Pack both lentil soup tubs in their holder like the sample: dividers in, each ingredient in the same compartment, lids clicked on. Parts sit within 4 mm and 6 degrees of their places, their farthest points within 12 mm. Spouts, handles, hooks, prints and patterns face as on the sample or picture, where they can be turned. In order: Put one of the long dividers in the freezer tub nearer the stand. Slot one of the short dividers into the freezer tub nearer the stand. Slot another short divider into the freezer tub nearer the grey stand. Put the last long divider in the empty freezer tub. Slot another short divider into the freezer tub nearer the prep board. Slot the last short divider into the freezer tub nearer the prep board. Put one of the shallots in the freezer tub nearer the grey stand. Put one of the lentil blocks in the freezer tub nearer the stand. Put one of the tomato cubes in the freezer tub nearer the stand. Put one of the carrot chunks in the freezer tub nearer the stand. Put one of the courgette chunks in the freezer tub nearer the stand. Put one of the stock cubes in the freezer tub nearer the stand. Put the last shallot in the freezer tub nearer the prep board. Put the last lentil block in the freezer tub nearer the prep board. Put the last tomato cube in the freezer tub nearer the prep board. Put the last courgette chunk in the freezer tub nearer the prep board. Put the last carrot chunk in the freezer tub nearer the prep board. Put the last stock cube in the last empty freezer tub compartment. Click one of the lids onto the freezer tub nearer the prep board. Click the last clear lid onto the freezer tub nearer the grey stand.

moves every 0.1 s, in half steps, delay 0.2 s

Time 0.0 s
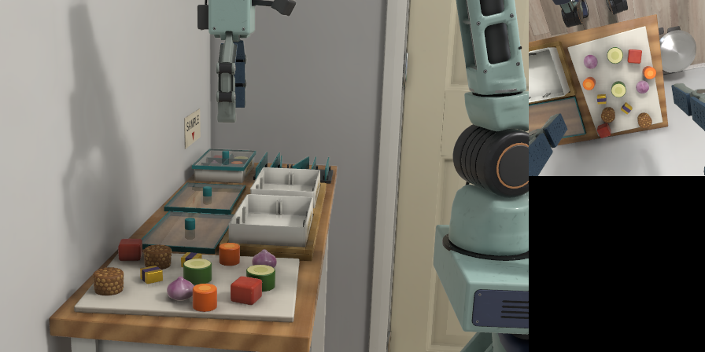C514 R487539519500600500493500400138e576468521

hold
B500498500
B500494500
B500489500
B500483500
B499478500
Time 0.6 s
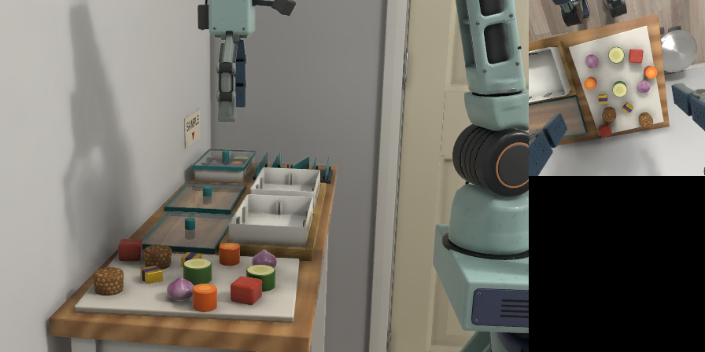C514 R488539521500600501493501400138e576468522

B499474500
B499470500
B499467500
B499465500
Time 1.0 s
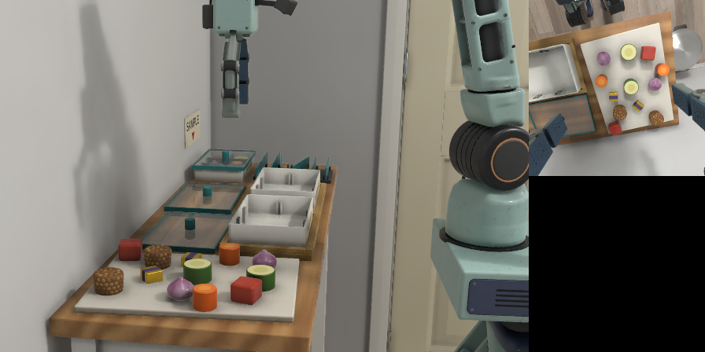C514 R489539531500600501493501400138e577468531

B499465500
B499465500
B500466500
B500468500
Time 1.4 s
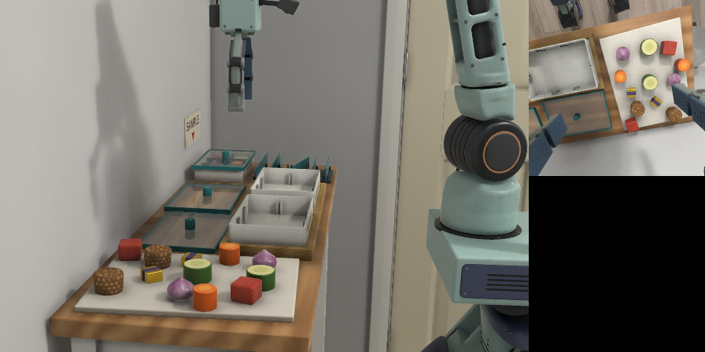C514 R490539546500600500493500400138e578468546

B499470500
B499473500
B499478500
B500483500
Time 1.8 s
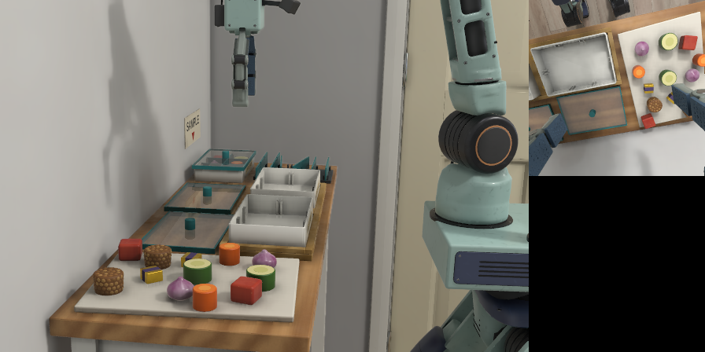C514 R491539560500600500493500400138e579468561

B500488500
B500493500
hold
hold
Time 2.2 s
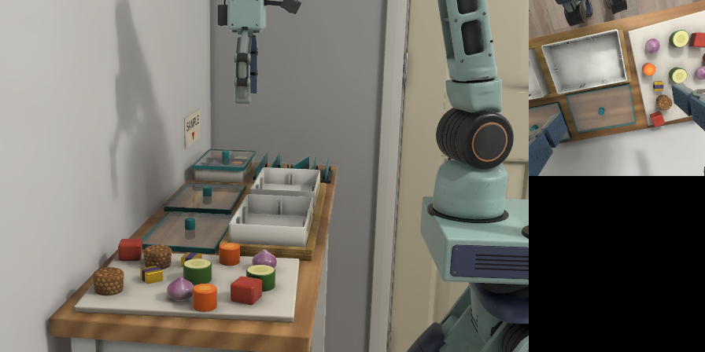C514 R492539567500600500493500400138e580468569

hold
hold
hold
R504504515500504500500
R511508534500510500500
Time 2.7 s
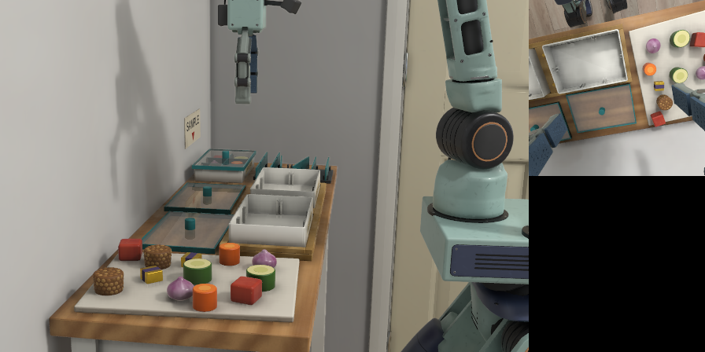C514 R492539567500600500493500400138e580468569

R519512561500520500500
R526516583500528500500
R530520595500530500500
R530522598500532500500
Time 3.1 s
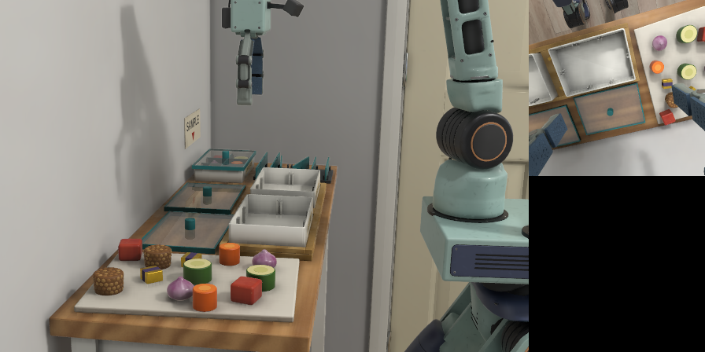C514 R494541575500600500485500401138e582468571

R532522597500532500500
R530522598502530499500
R531522600502530499500
R530522598502532499500
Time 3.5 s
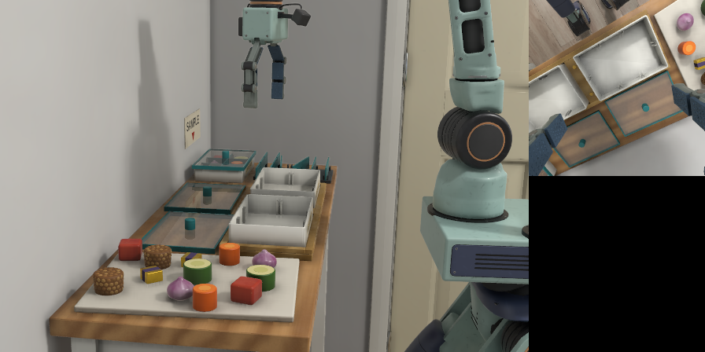C514 R502546599500600500459500409138e586467574

R531522600500532500500
R530522598500532500500
R530522598503532500500
R530522598503532500500
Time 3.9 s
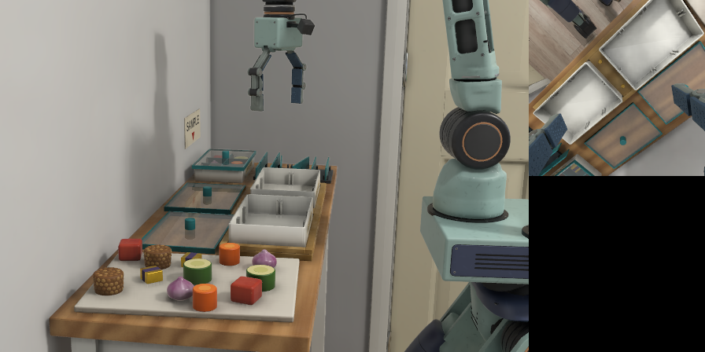C514 R508550618500600499441499419138e584468576

R530522598502532499500
R530522601502532499500
R528522599503530500500
R530520598501530502500
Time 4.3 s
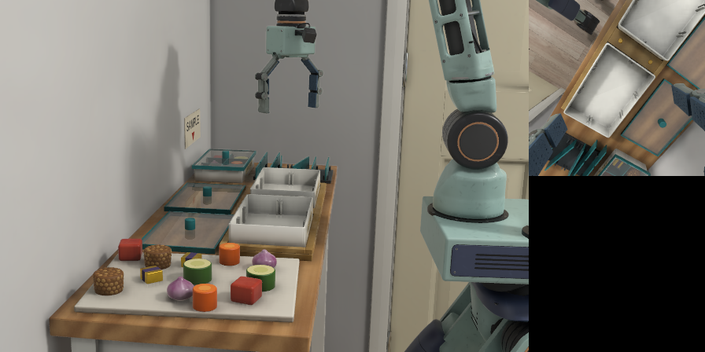C514 R515555640500600499423500436138e577469580

R530520595500530500500
R528522589502530499500
R521516567503522500500
R513508543503514500500
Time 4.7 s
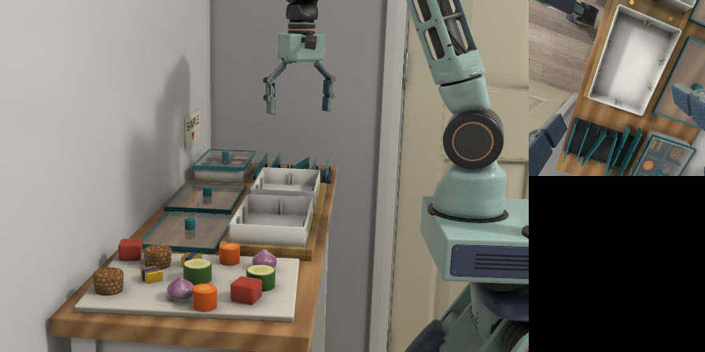C514 R521560661500600499410499456138e567474589

R505502519
R501502504
hold
hold
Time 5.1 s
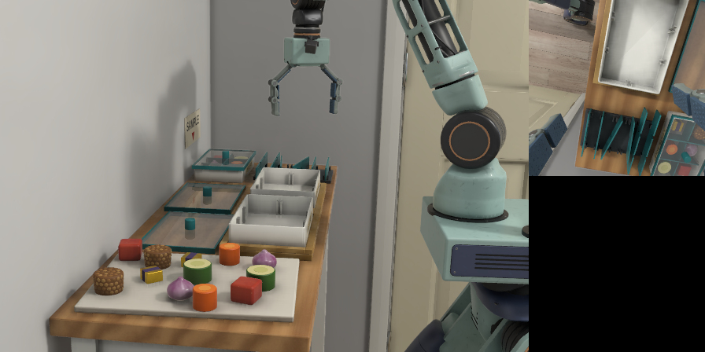C514 R525562672500600500406500467138e562477594

R491508512500504500460
R482516529500510500460
R466530554500518500460
R454540571500524500460
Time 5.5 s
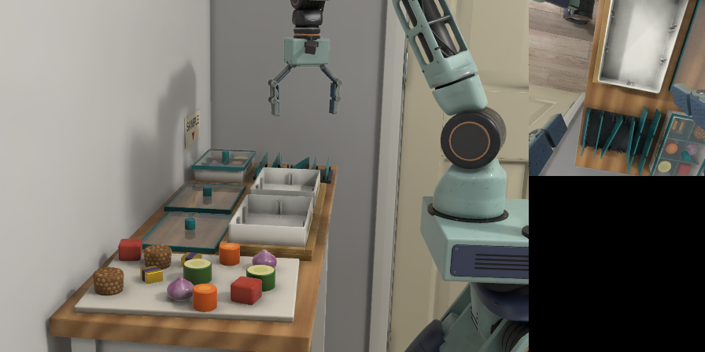C514 R524563674500600500405500469131e559479597

R448548580500526500460
R448548583501526502460
R448546583501528502460
R448546583501528502460
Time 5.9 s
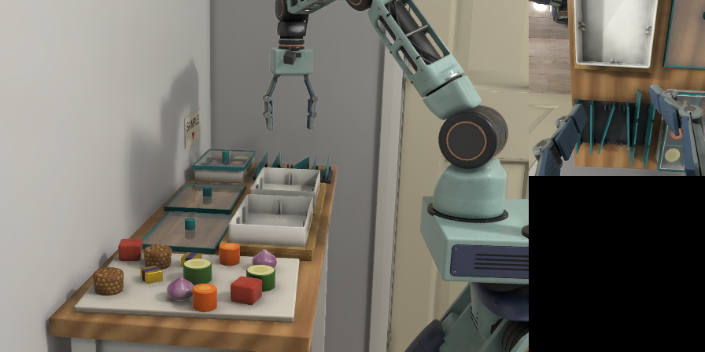C514 R515571687501600499401501484083e549489608

R450548576501526502460
R455546570501522502473
R467540553501516502500
R480534533501510502500
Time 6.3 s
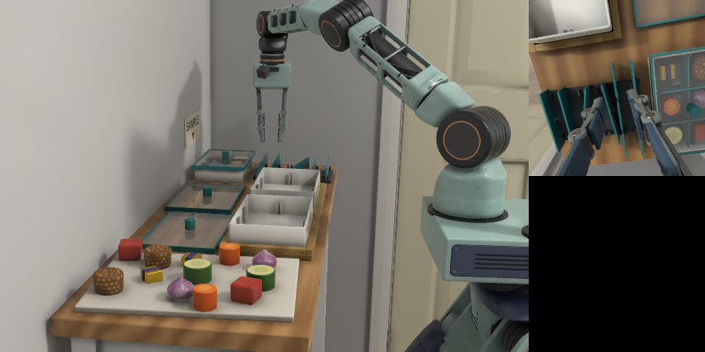C514 R502583706501600499400501507018e542517631

R488520514502506503500
hold
hold
hold
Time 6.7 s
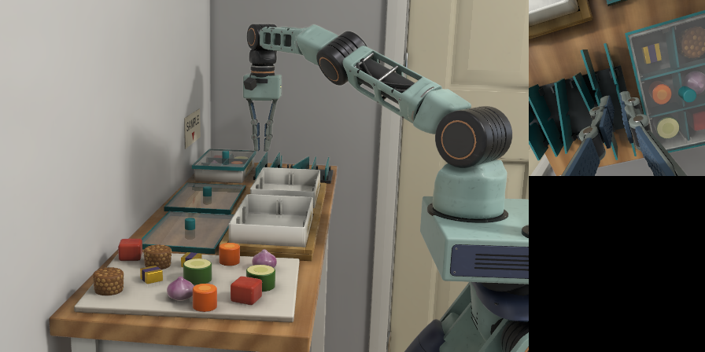C514 R499589712500600500401500514013e543526637

R498522501
R498544501
R498546501
R500534500
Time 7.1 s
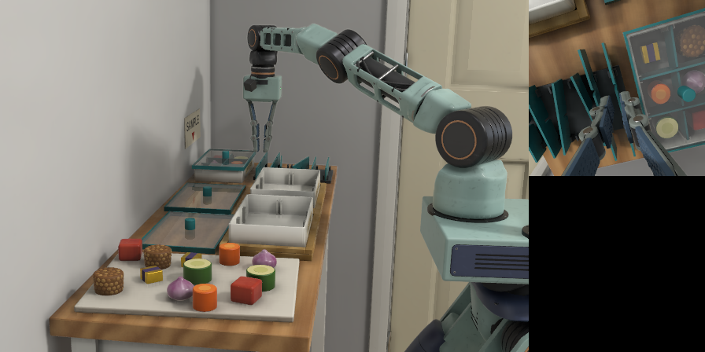C514 R498590713499600500401499514013e542526636

R499522498
R500518500
hold
hold
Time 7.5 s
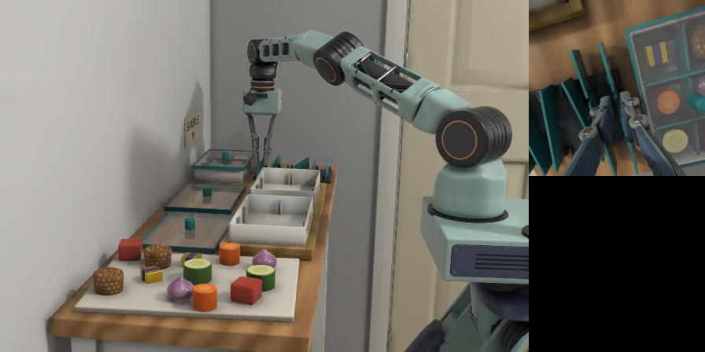C514 R498599713500600500401500514013e541527636

R500500500
R500500500500500500487
hold
hold
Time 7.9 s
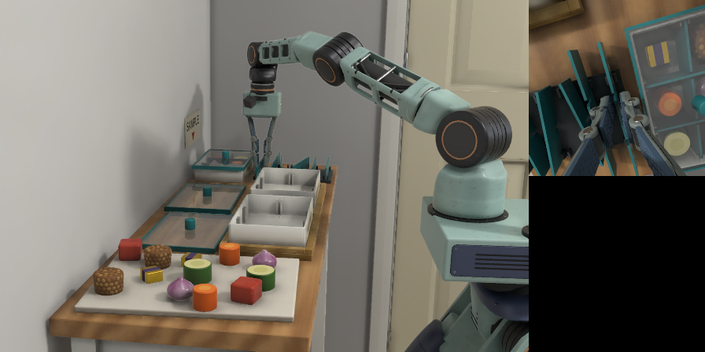C514 R498600713500600500401499514013e541527635

hold
hold
hold
hold
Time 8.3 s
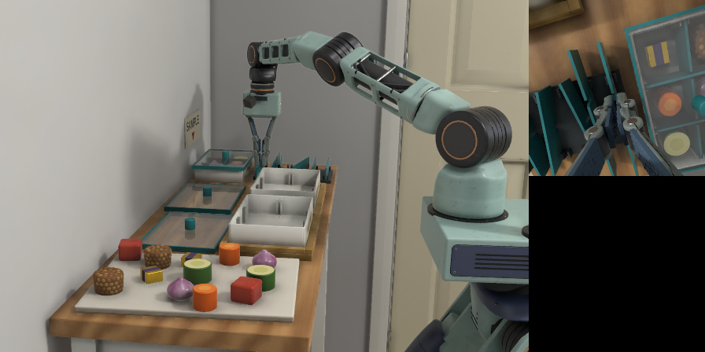C514 R498600713500600500401500514002e541527636

hold
R500490500
R500478500
R500456500
R501438494
R505428474
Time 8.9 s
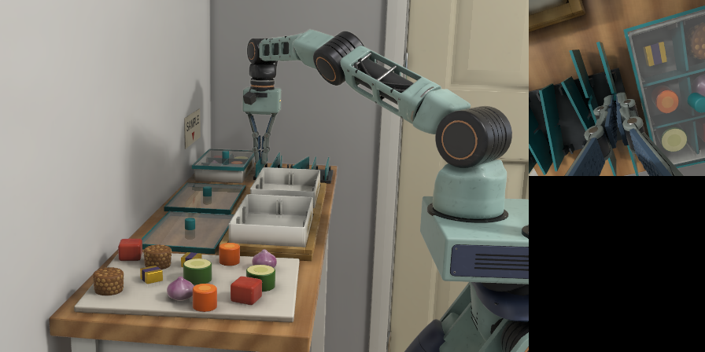C514 R498597713500600500401500514002e541526636

R511432446502500499500e484414434
R516456422e480400405
R518484408
R521500403500500497500
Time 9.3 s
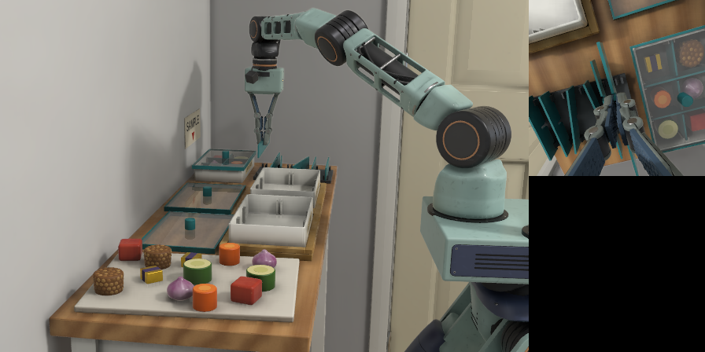C514 R500582705499600501401499514002e541515629

R525504395500500497500
R526504389500500497500
R526504389
R524504391500500497500
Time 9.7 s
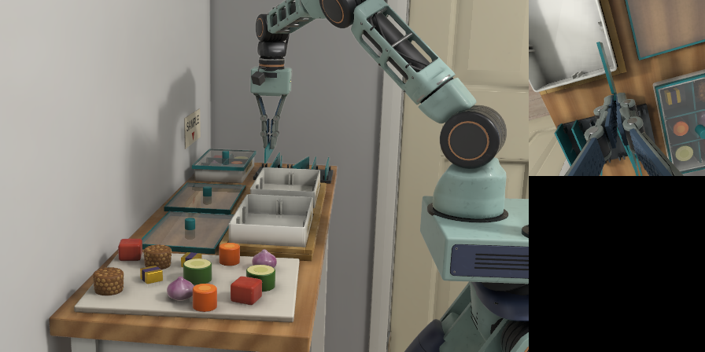C514 R504582683499600502401499514002e541495606

R526504392
R525504395
R523506399499500498500
R518510418
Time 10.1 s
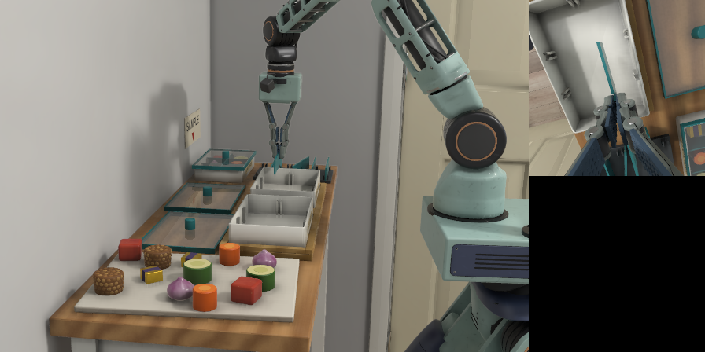C514 R510583659500600504401499513002e550482588

R513512447
R506510475499500498500
R502504493
hold
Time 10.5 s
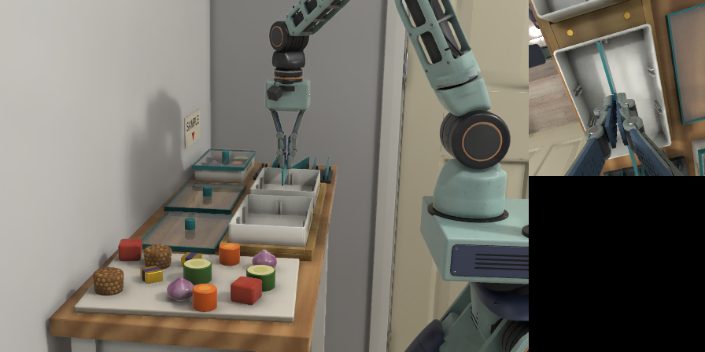C514 R513585643500600504401500513002e560475578

hold
R498504504
R498508504
R498510504
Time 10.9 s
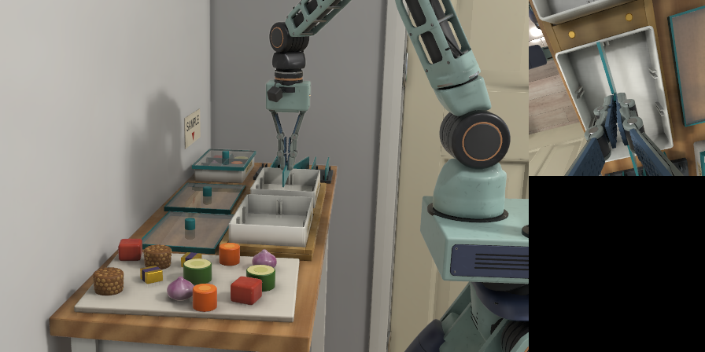C514 R513585643500600504401500513002e560475578

R500510500
R500508497
R499506496
R498508497498500501500
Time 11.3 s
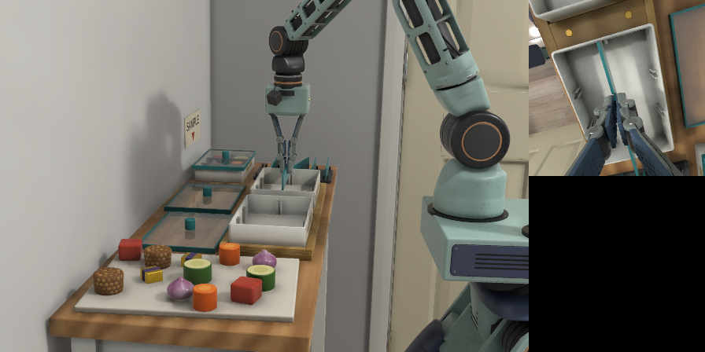C514 R513587644501600504401500513002e558476579

R500510500496500501500
R500516503496500501500
R501522504496500501500
R500526503
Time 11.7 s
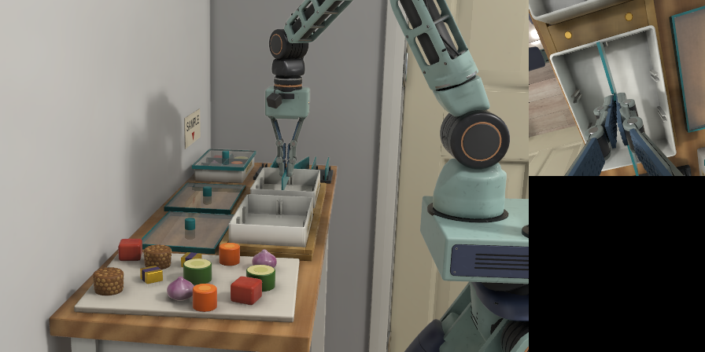C514 R513589644500600502401500513002e558476579

R501528502
R501528502
R501526502
R501516502
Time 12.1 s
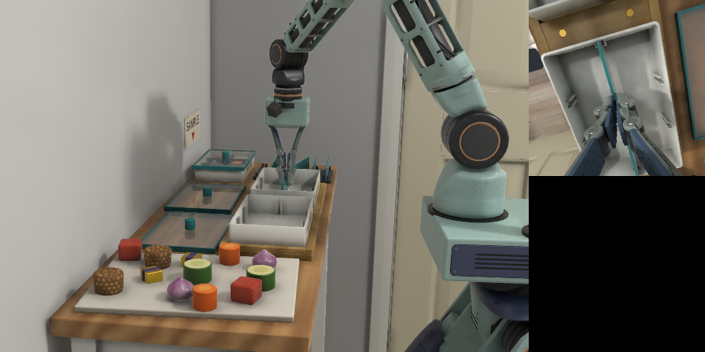C514 R513595644500600500401500513002e554478582

R500504500
hold
hold
R500504500500500500510
R500504500500500500507
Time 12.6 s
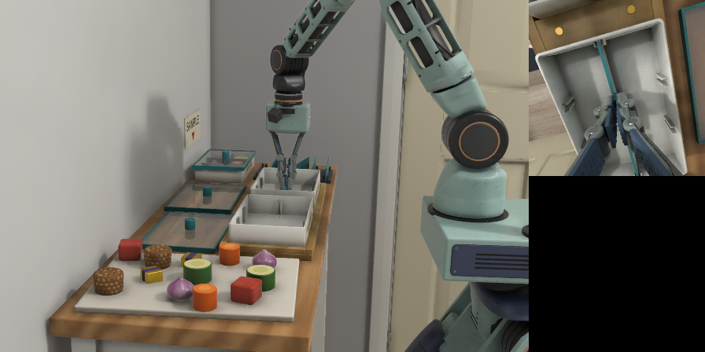C514 R513598644500600500401500513002e553479582

hold
hold
R499494498
R499486498
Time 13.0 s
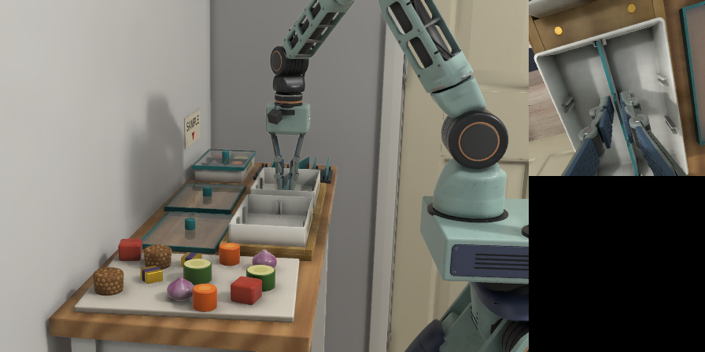C514 R513598644500600500401500513013e552479583

R498470501
R498454501e516490488
R509450518
R522458549
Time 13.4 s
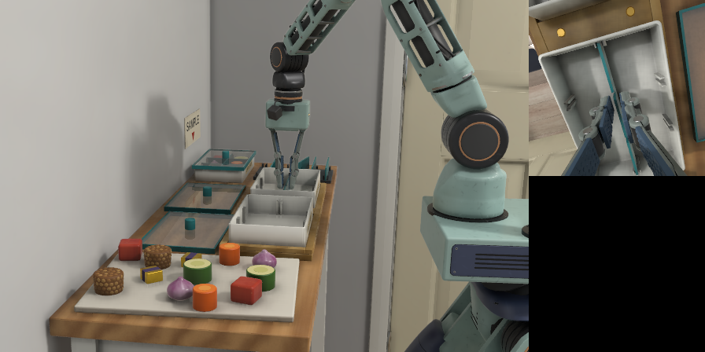C514 R513593644500600500401500513013e555477581

R533474578
R537492590
R538502592
R538504592
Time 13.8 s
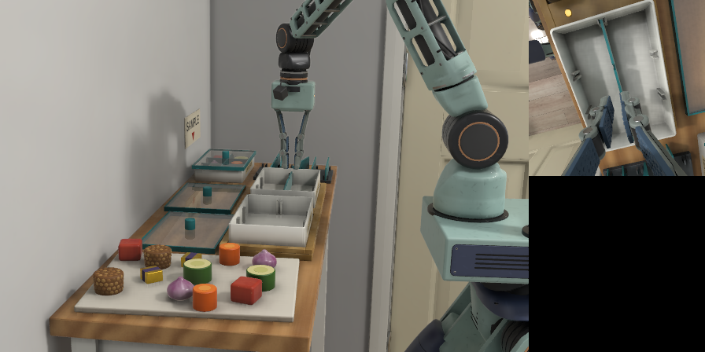C514 R517586654500600500401500513013e556478585

R539504594
R539504594
R538504592
R539504594
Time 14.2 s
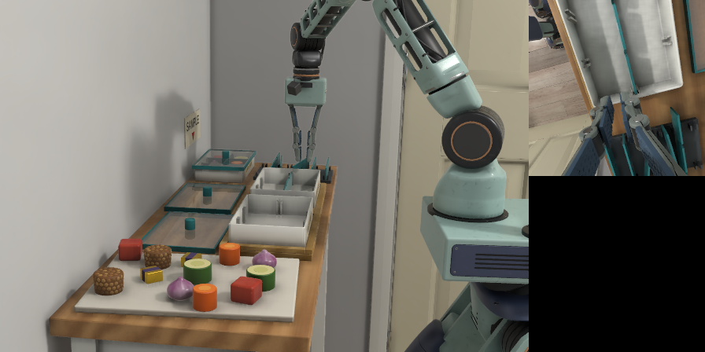C514 R526586674500600500401500513013e552483597

R539504594502502499500
R539504594
R537506588
R537508588
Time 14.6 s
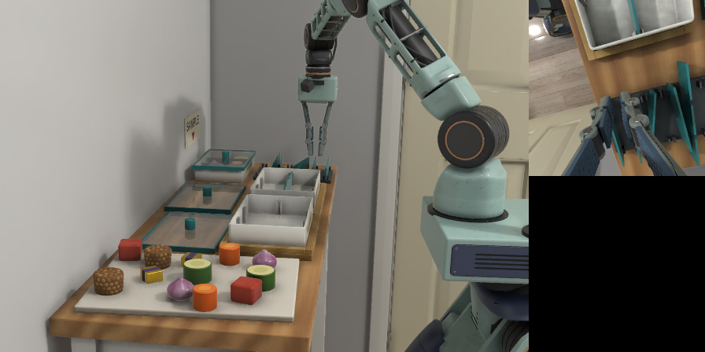C514 R535587695501600499401501514013e550491613

R529512571
R519518544501502502500
R509516521
hold
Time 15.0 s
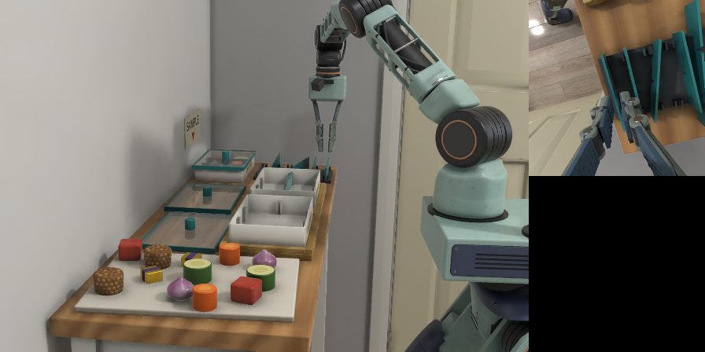C514 R543590714501600499401501514013e553503630

hold
hold
hold
R501514502500498500500
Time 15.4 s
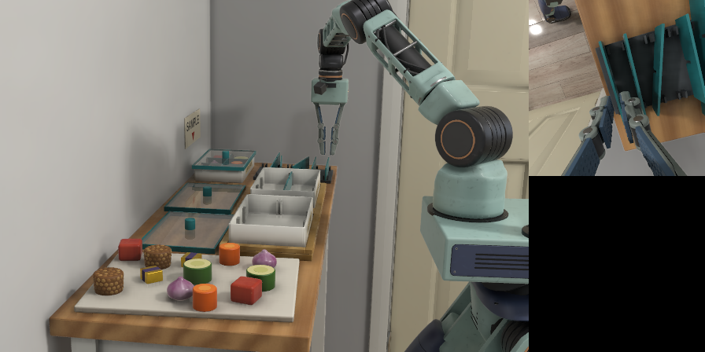C514 R543591716500600499401500515013e554504631

R503530500
R503536500e490514503
R500530500
R500524500
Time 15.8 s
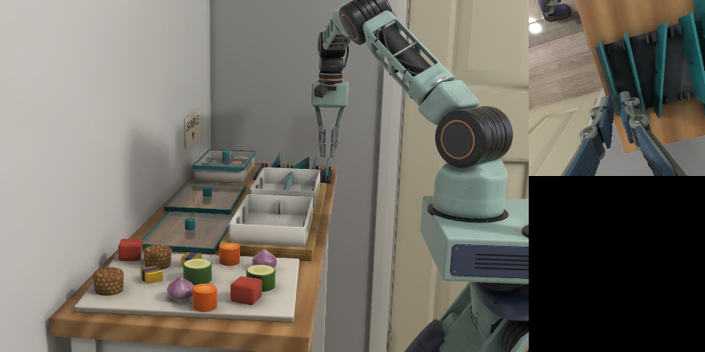C514 R544594716500600500401500514013e553505631

R500516500
R500508500
hold
hold
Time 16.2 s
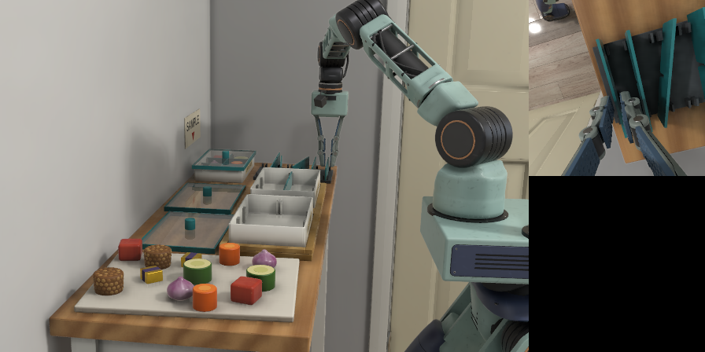C514 R544600716500600500401500514013e552507632

R500500500500500500487
hold
hold
hold
hold
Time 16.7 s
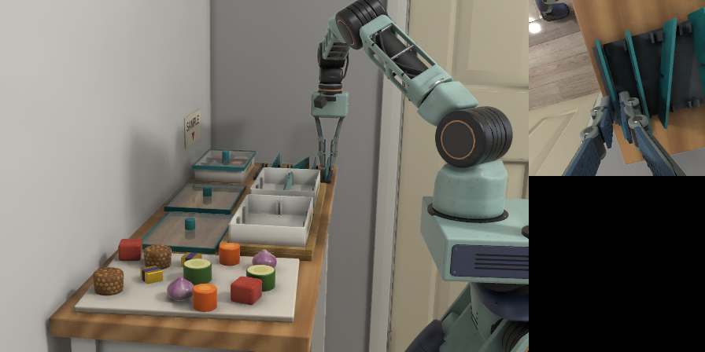C514 R543600716500600500401500514007e552507632

hold
hold
hold
R500490500
R500478500
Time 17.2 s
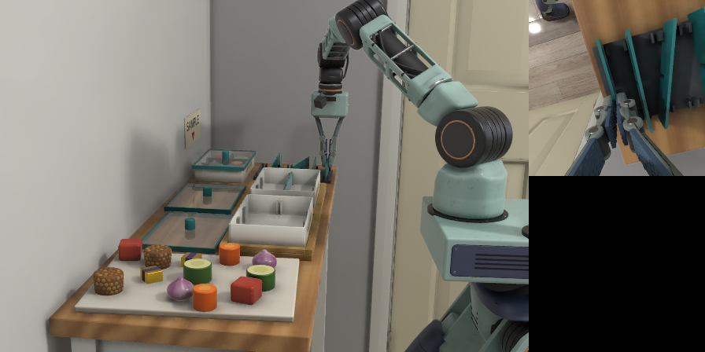C514 R543600716500600500401500514002e552507632

R500456500
R499438498500498500500
R493426488500490500500
R485428474500480500500
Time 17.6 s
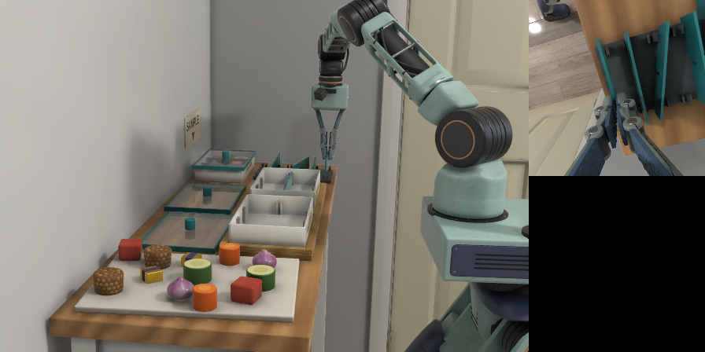C514 R543593716500600500401500514002e552505631

R478454461500470500500
R475486454502464499500
R473500452502462499500
R472502451500462500500
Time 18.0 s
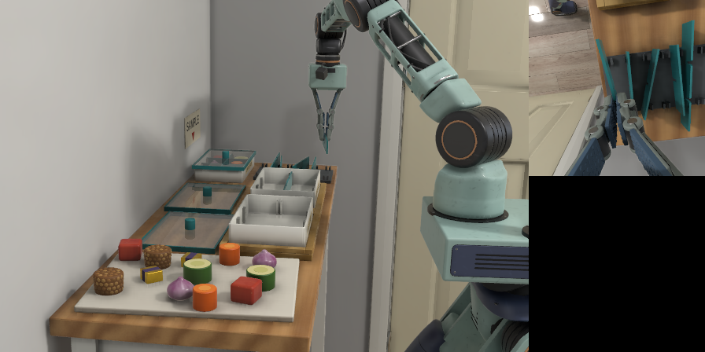C514 R540581710500600501400500496002e554498625

R472502451500462500500
R471502452501464502500
R473502452501464502500
R473502452500462500500
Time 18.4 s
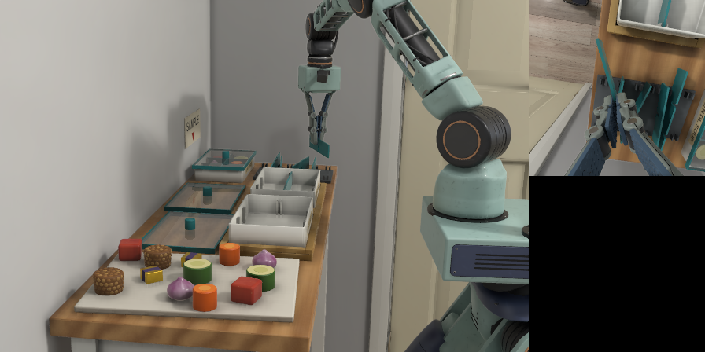C514 R533581698499600502406500465002e555489614

R473500452500462500500
R472500451500462500500
R472502451501462502500
R472502454500464503500
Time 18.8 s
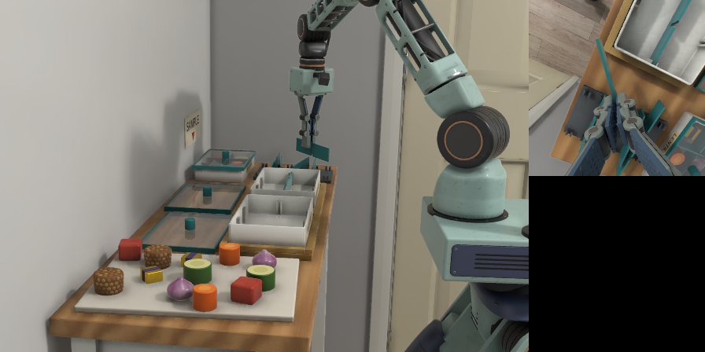C514 R528582688499600502418500442002e556485608

R473502452498464501500
R473502452500462500500
R473500452501462502500
R472500451501464502500
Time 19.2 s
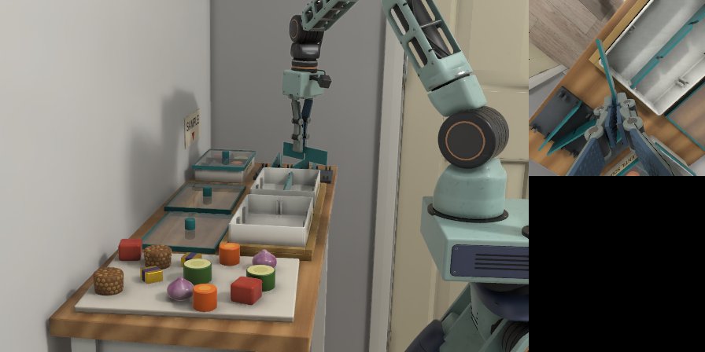C514 R521582676497600502441500419002e559480601

R473502452498464501500
R473502452498462501500
R475502454500464503500
R476504455501466502500
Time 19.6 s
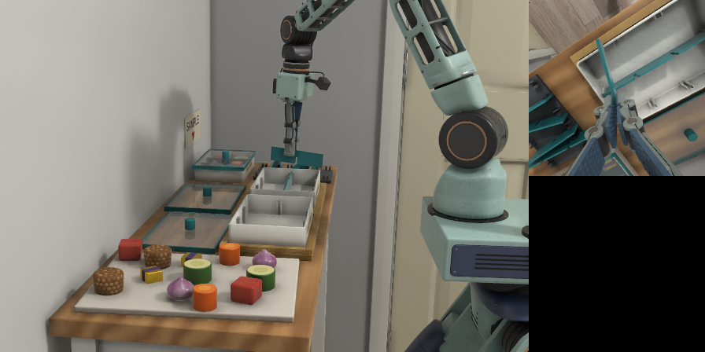C514 R516582667496600502463500407002e561478598

R480508467501474502500
R487514480498484501500
R494510489
R500504497500498500500
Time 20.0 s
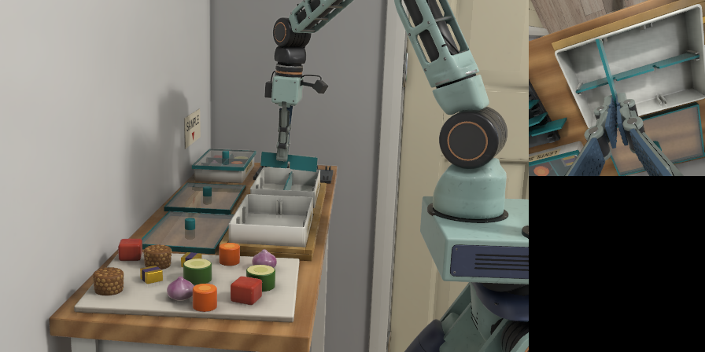C514 R511584658494600501486500401002e563477595

hold
hold
R501504504
R503508508e490504500
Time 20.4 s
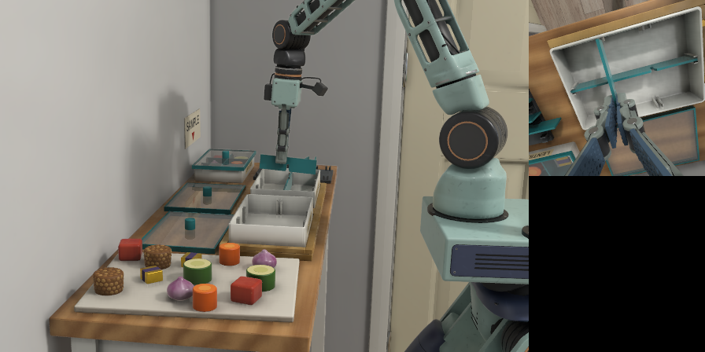C514 R511585658494600501487500401002e563477594

R504510505
R503510500
R503508500
R504506499
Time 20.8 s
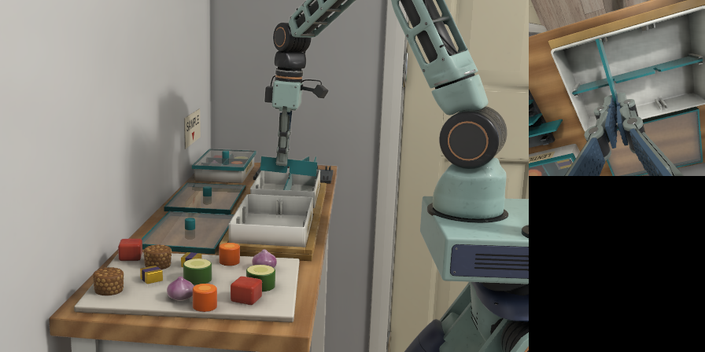C514 R511587659494600501487500401002e561477595

R502508499500502497500
R497512500500502493500
R496518501498500491500
R497524502500498493500
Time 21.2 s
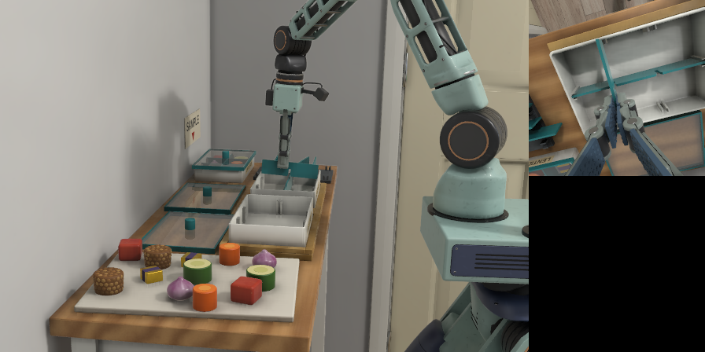C514 R511589659496600501486500401002e560478595

R498528501
R497528500
R500528500
R500526500
